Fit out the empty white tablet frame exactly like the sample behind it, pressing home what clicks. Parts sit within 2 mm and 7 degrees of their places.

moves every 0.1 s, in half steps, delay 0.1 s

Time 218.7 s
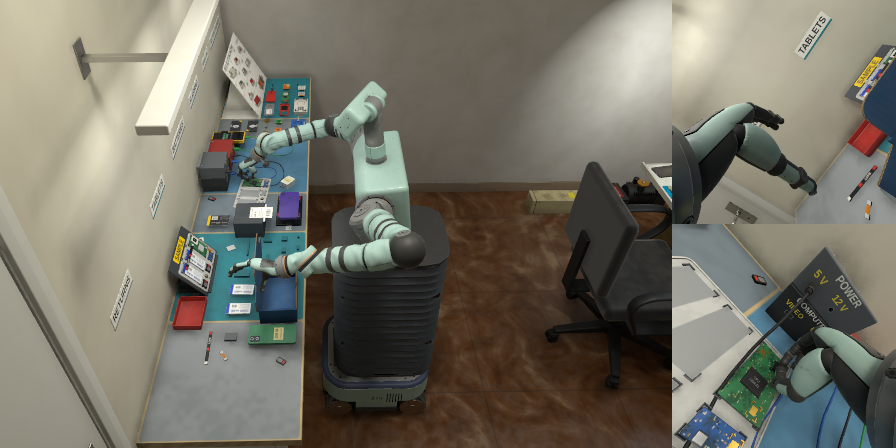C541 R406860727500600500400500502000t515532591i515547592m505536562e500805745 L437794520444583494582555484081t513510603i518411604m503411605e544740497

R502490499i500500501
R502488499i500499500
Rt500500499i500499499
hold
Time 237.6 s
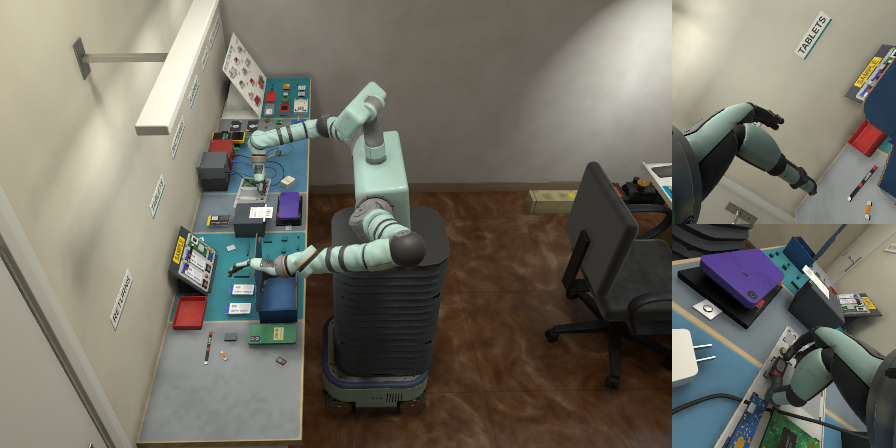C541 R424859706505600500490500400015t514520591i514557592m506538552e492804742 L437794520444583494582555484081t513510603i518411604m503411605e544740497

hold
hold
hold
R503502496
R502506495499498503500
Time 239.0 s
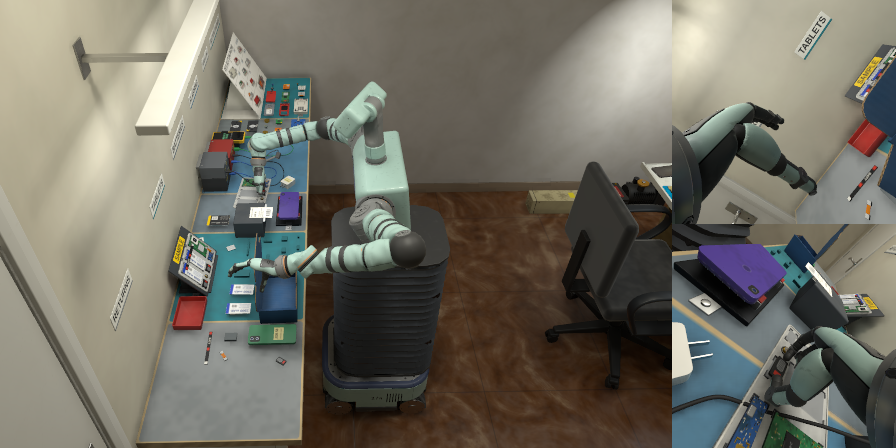C541 R424861705504600499491500400015t514520591i515557592m506538552e492806741 L437794520444583494582555484081t513510603i518411604m503411605e544740497

R503498501
R503498501
hold
R502498499
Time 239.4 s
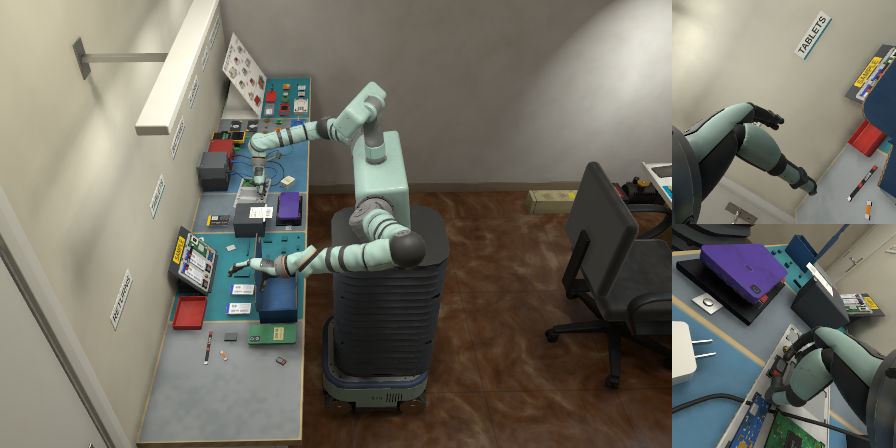C541 R424862705504600499491500400015t514520591i514557592m506538552e492806741 L437794520444583494582555484081t513510603i518411604m503411605e544740497

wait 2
R502500499t500502499i501496499
Rt500501500i500498500
Rt500499500i500501500
Rt500498500
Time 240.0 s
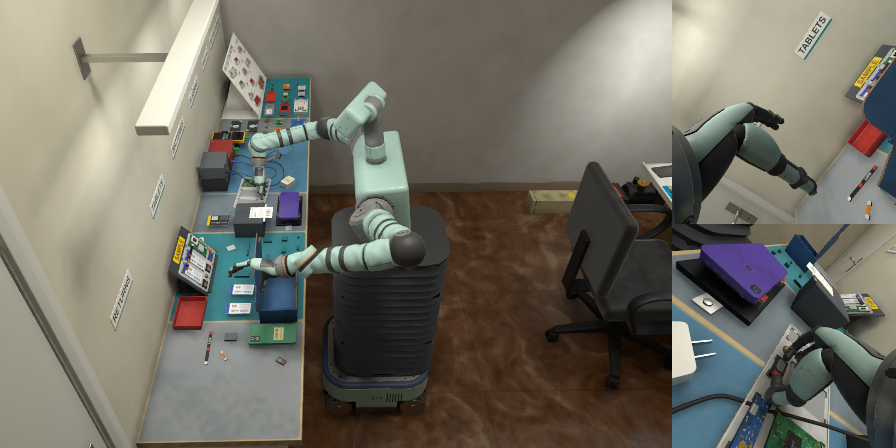C541 R424862705504600499491500400016t514519591i515558592m506538552e492806741 L437794520444583494582555484081t513510603i518411604m503411605e544740497

Rt500497500i500503500
hold
R503494501t499498500
R503488501t499498500
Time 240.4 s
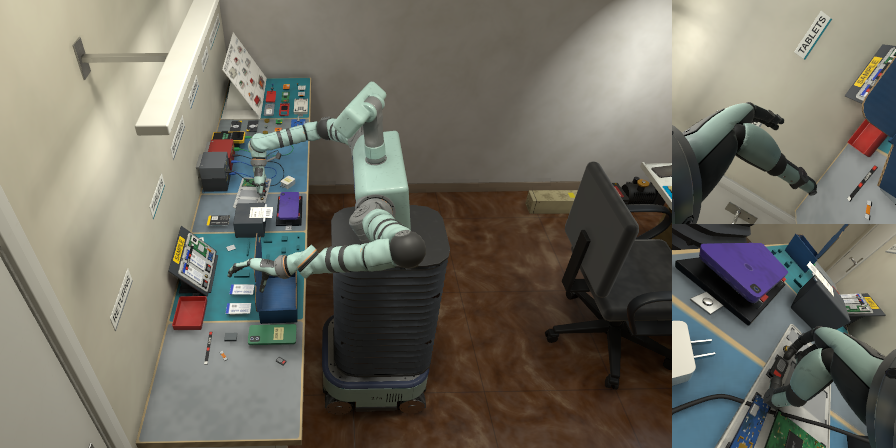C541 R424862705504600499491500400020t514517591i515560592m506538552e492806741 L437794520444583494582555484081t513510603i518411604m503411605e544740497

R500480500t499500500i500501500m500499503
R497476499t500501500i499501500m500499505
R496472500m500500506
R494472501m500500505
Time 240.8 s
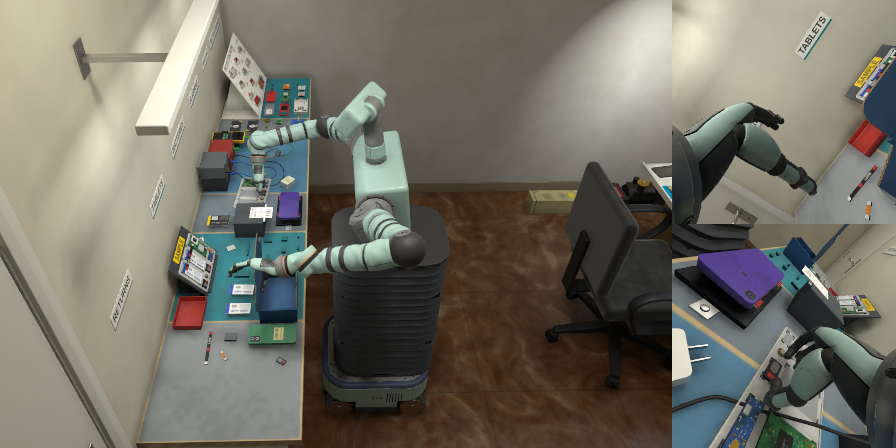C541 R423857705504600499491500400020t514517591i514561592m506537557e491803742 L437794520444583494582555484081t513510603i518411604m503411605e544740497

R496478500m500500505
R498486501
hold
hold
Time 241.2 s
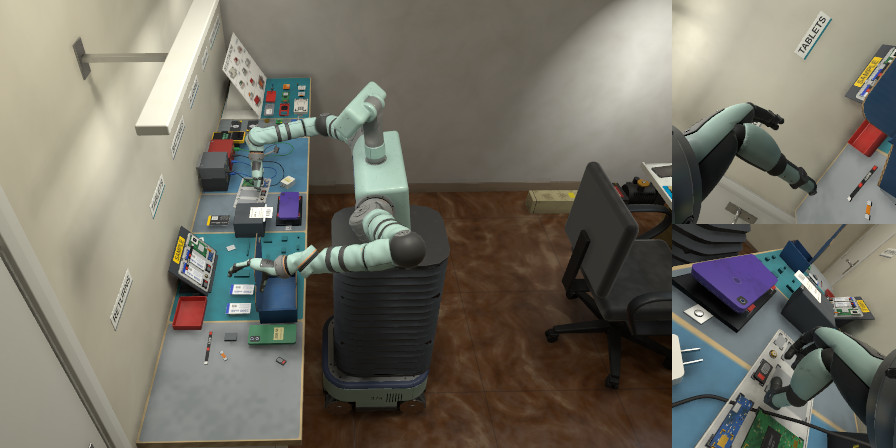C541 R422854706504600499491500400019t514517591i514561592m506537562e490802742 L437794520444583494582555484081t513510603i518411604m503411605e544740497

hold
Lm500501500
Li498500500m500513500
Li497500500m500540488
Li496500500m501546471
Li497500500m502535461
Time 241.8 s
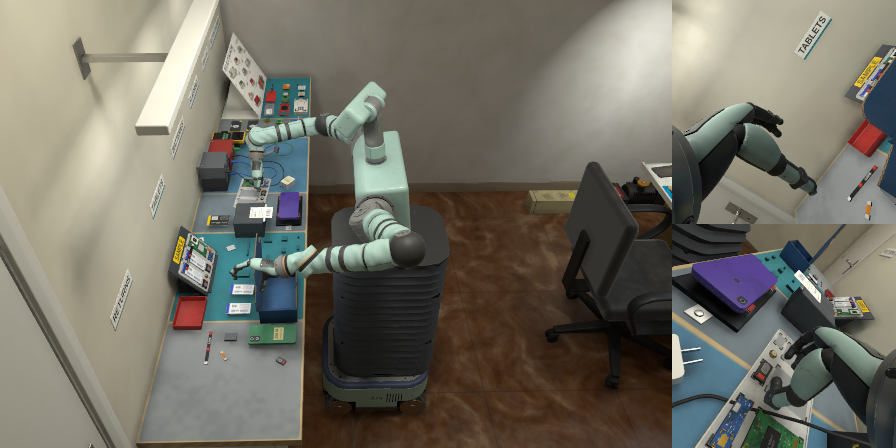C541 R422854706504600499491500400019t514517591i514561592m506537562e490802742 L437794520444583494582555484073t513510603i516411604m503439600e544740497

Lm502515469
Li499500500m501505484
hold
hold
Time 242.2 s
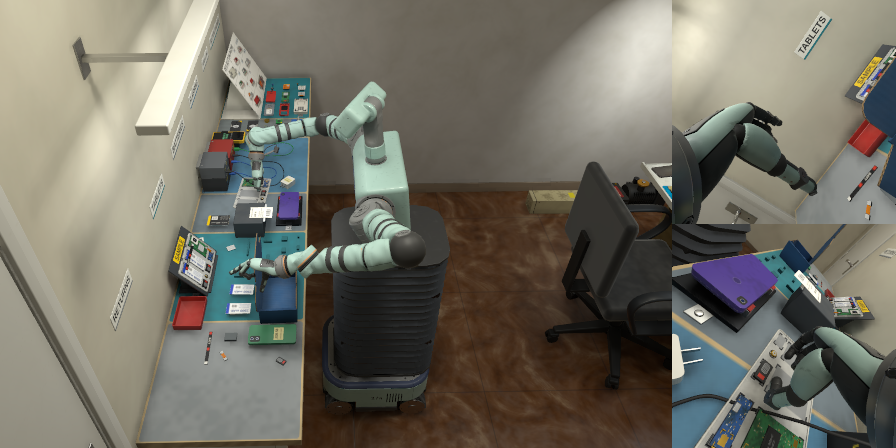C541 R422854706504600499491500400019t514517591i514561592m506537562e490802742 L437794520444583494582555484061t513510603i513411604m505463563e544740497

E507499
E528496
E559493
E592489
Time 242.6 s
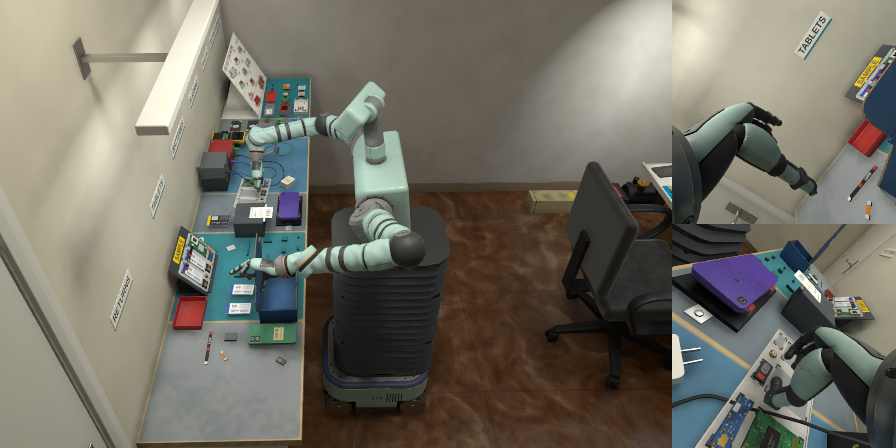C541 R422854706504600499491500400019t514517591i514561592m506537562e490802742 L437794520444583494582555484060t513510603i513411604m505464563e544740497

E620486
E637484
E642484
E634485
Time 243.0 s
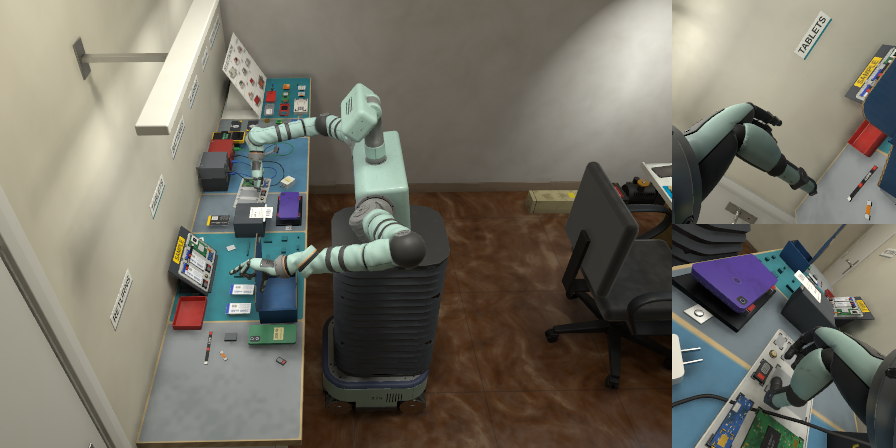C541 R422854706504600499491500400019t514517591i514561592m506537562e490802742 L437794520444583494582555484060t513510603i513411604m505464563e544740497

E615487
E584491
E549495
hold
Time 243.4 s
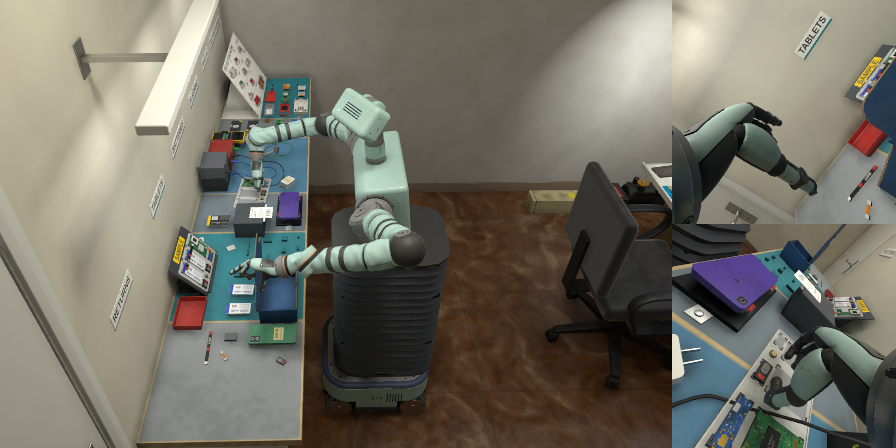C541 R422854706504600499491500400019t514517591i514561592m506537562e490802742 L437794520444583494582555484060t513510603i513411604m505464563e544740497

hold
hold
hold
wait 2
R503482500503502502500 L478506507493504493500t500497501i500503501
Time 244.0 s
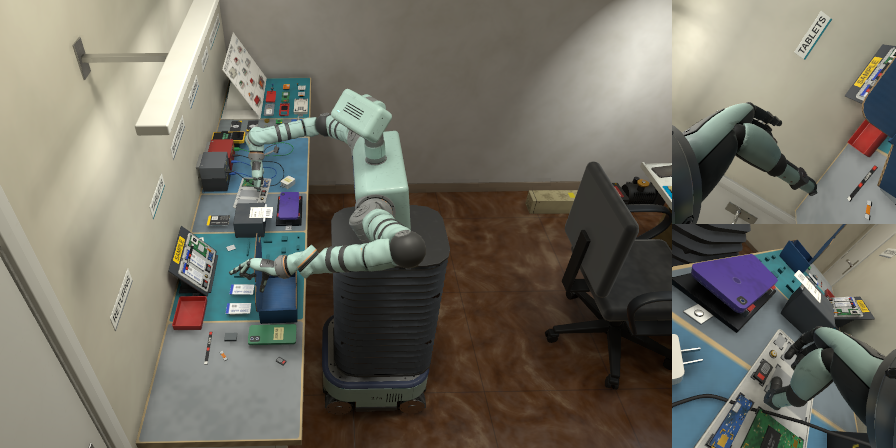C541 R422854706504600499491500400019t514517591i514561592m506537562e490802742 L437794520444583494582555484060t513510603i513411604m505464563e544740497

R506470499505504506500 L455516512486506485500t500492501i500508501
R506468499503506510500 L450528509482506480500t500489497i500511496
R506468499502512514500 L453538504480508476500t500488492i500512490
R507464500502518518500 L458544497481512475500t500489488i500511487
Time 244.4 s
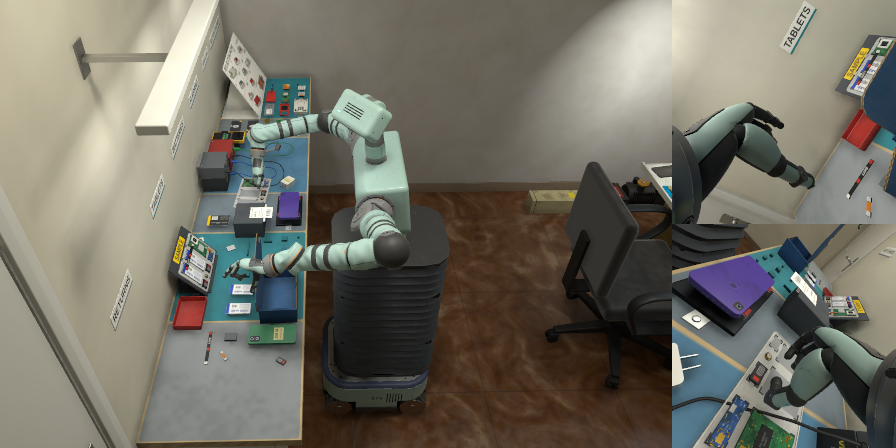C541 R423849705498600502487502401019t514517591i514561592m506537562e495798746 L428799521454588486587542475045t513501603i513422603m505464563e528741494

R509458501499522522500 L464550492484514474500t501489493i500506497
R509456501498524523500e546466525 L470556484487516474500t500484497i501514497m500500498e452614461
R510454500500524524500e547464523 L472562480492520473500t500499497i500501497m500499500e454612472
R509454501497526525500e549468520 L474564482497526473500t500495498i501506497m500500499
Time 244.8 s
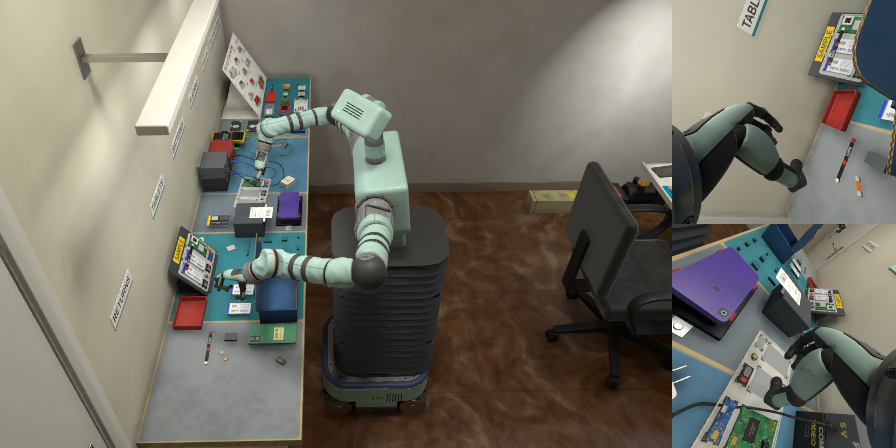C541 R423841706484599504472500404019t514517591i514561592m506537562e503793750 L421810519469593480591522464027t513488595i513433596m505464562e520756488

R508456503494526523500e545464517 L478564479498528474500t500505497i499495498m500500501
R508456506492526521500e546458515 L481562479501528478500i499496499
R510456507491526523500e544458511 L483562478504530481500
R510454507489526522500e539454508 L486562475505530482500
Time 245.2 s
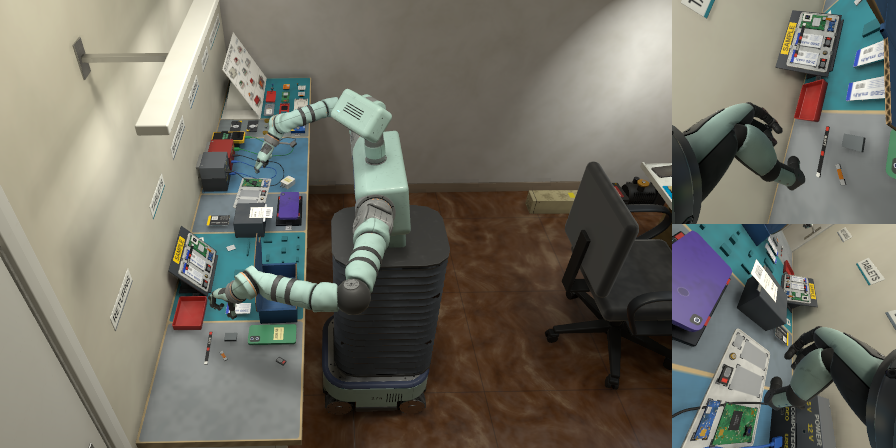C541 R424832706468594506454490412019t514517591i514561592m506537562e513784754 L416825515485598485584505446027t513488592i513433592m505463562e510774487

R508452506489526519500e537450504 L487562474507530483500
R508452506487526518500e533460501 L488564475508532486500
R511454505486526517500 L490566476508530489500
R511454508484526516500 L492562480509526491500
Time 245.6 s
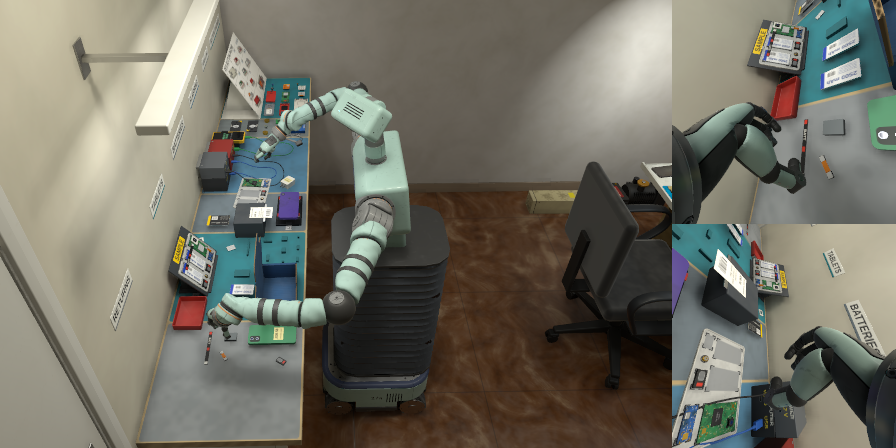C541 R426820708454589506439473426019t514517591i514561592m506537562e524773756 L412842509496600494566498425030t513490591i513431592m505463562e498792492

R511452512482528515500 L496552485507522493500
R511454515481528513500 L500538490503514495500
R511454515480528511500 L502524494
R512452518480530508500 L502512497499500502500
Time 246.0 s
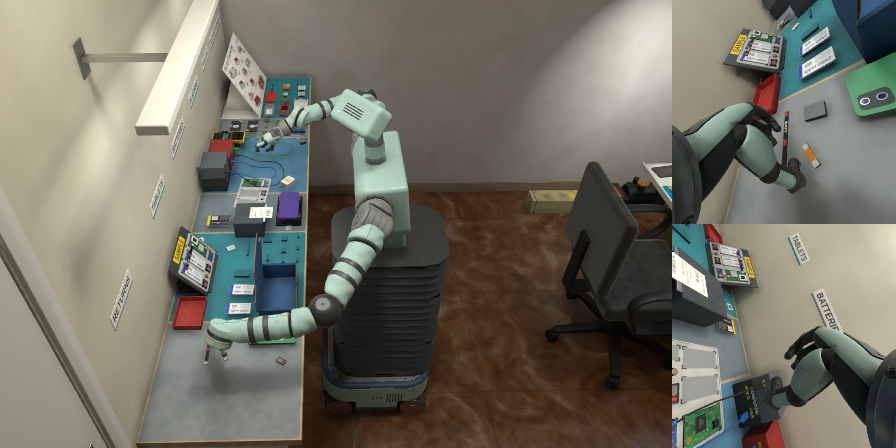C541 R427810710446584505429458444019t514517591i514561592m506537562e533786755 L411853506501600500555500416030t513490591i513431592m505463562e492798497

R513452519479530505500 L502506497
R514454522480528503500 L501502498500500500500
R514458525480526503500
R518464527483524503500 L502498501
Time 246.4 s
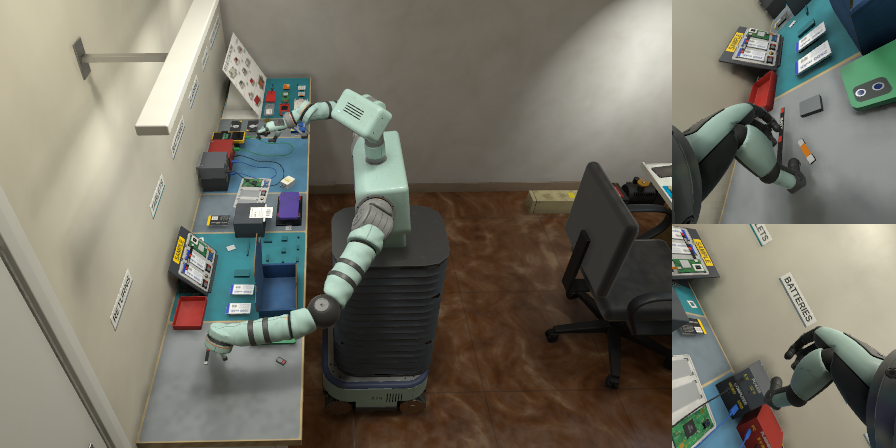C541 R430800714444583504420448469019t514517591i514561592m506537562e536793754 L411855505500600500555500416030t513490591i513431592m505463562e492799497

R518470527489520502500 L503498500
R512480518494512501500
hold
hold
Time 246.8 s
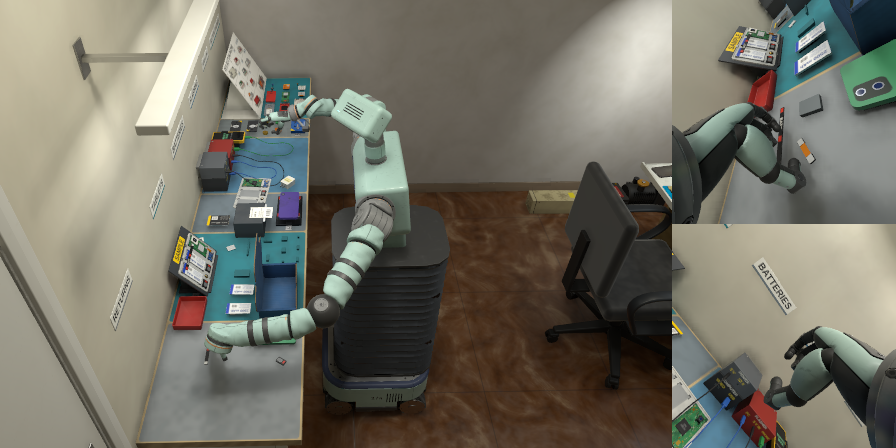C541 R432795719444583505418445483019t514517591i514561592m506537562e539794753 L411855505500600500555500416030t513490591i513431592m505463562e492799497

hold
L506508499
L511518498502502501500
L510522500
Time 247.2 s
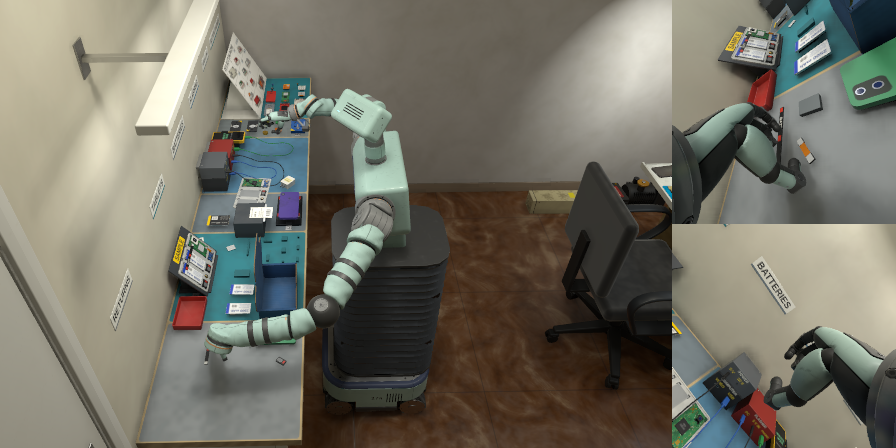C541 R432795719444583505418445483019t514517591i514561592m506537562e538794754 L412857505500600500554500416030t513490591i513431592m505463562e492800498

L507520500
L504516501
L502512501
L502508501
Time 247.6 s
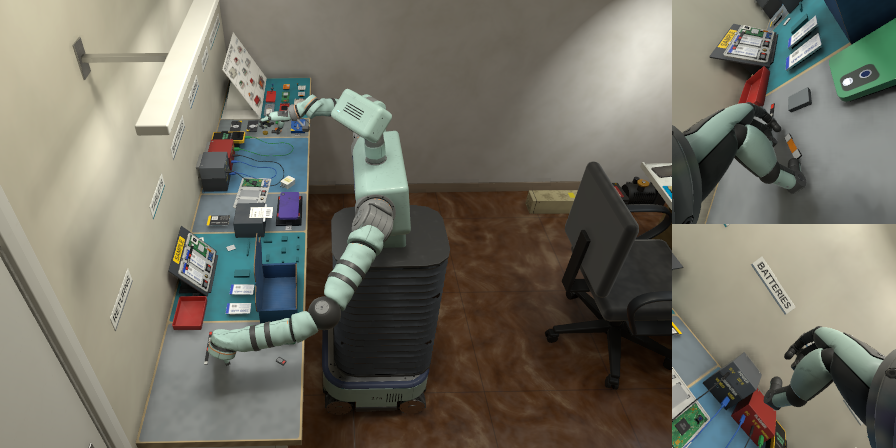C541 R432795719444583505418445482019t514517591i514561592m506537562e538794754 L413861505500600501554501416030t513490591i513431592m505463562e492802498

L502504501
L502502501
L503504500t499500500
hold
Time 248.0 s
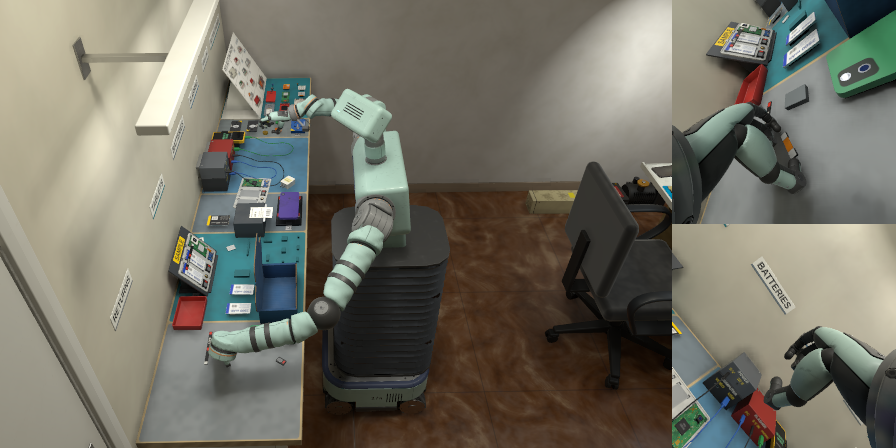C541 R432795719444583505418445482019t514517591i514561592m506537562e538794754 L413863505500600500554501416030t513490591i513431592m505463562e492803499

Lt499501500
L502504501500500500500
Li500501500
hold
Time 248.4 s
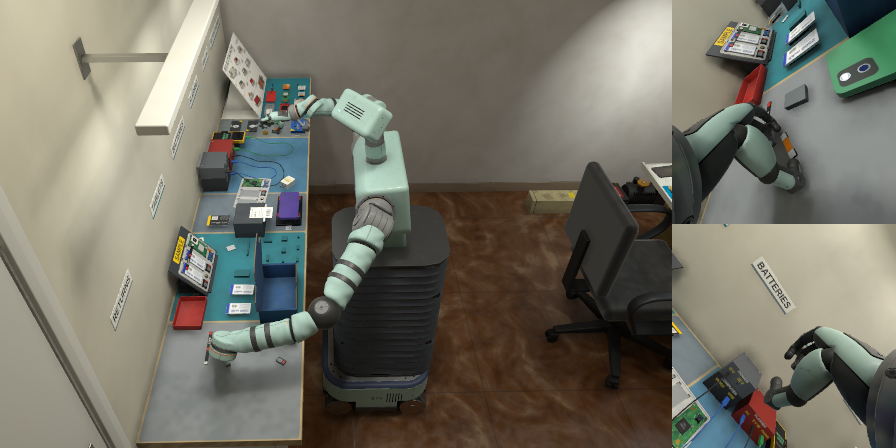C541 R432795719444583505418445482019t514517591i514561592m506537562e538794754 L413863505500600500554500416030t512490591i513431591m505463562e492803499

hold
L501498498
L501494498
Lt500501500
L503494500t501500500
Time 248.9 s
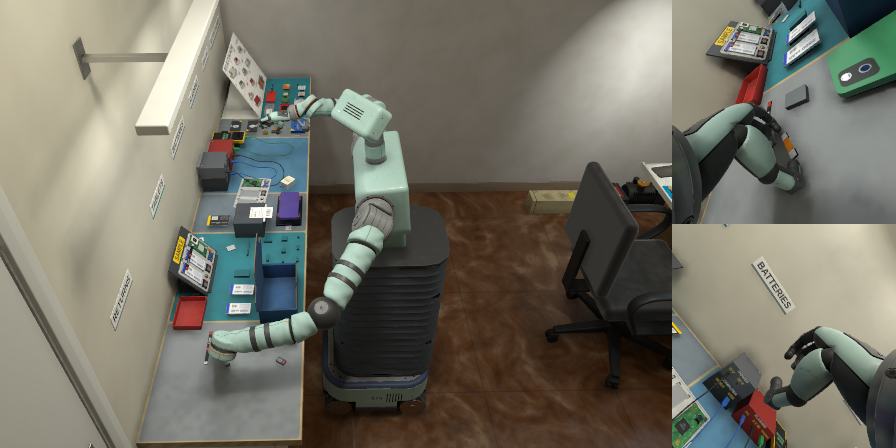C541 R432795719444583505418445482019t514517591i514561592m506537562e538794754 L413863505500600500554500416030t512490591i513432591m505463562e492803499

hold
hold
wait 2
Lt500495500i500505500
hold
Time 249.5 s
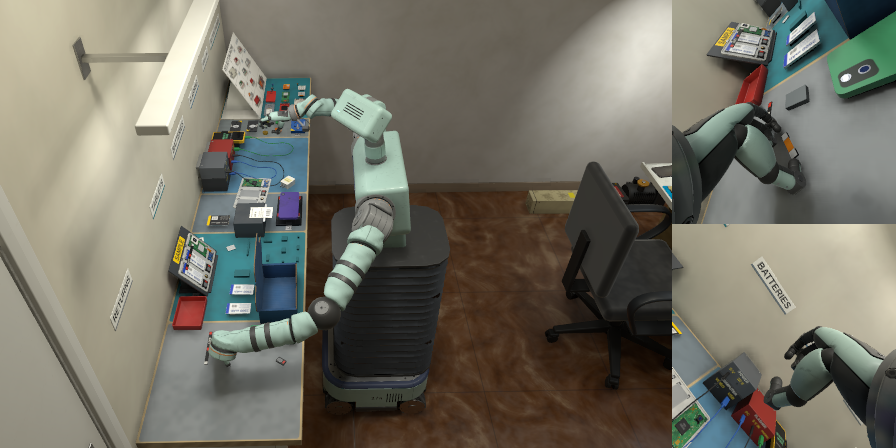C541 R432795719444583505418445482019t514517591i514561592m506537562e538794754 L413862505500600500554500416030t513490591i513432591m505463562e492803499

Lt500495500i500505500
Lt501496500i501505500
Li501505500
Li501505500
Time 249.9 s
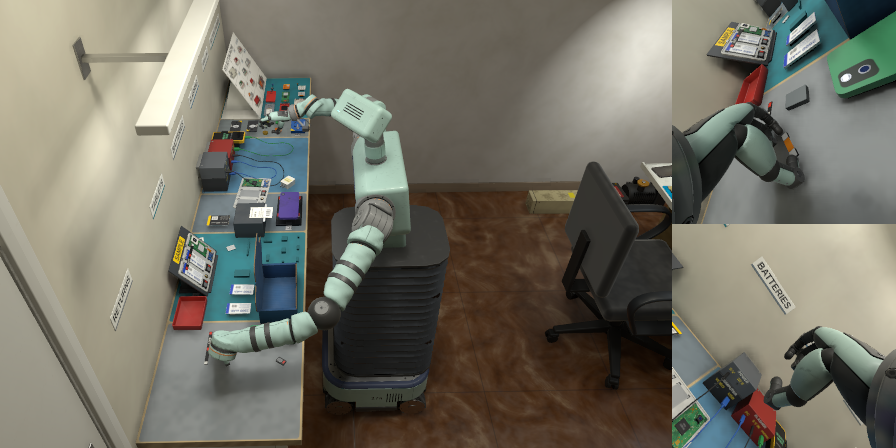C541 R432795719444583505418445482019t514517591i514561592m506537562e538794754 L413862505500600500554500416021t513485591i514438591m505463562e492803499

L502498501t499502499i500501499
Lt499499499i500503499m500500498
Lt499497499i500504499m500500497
Lt500496499
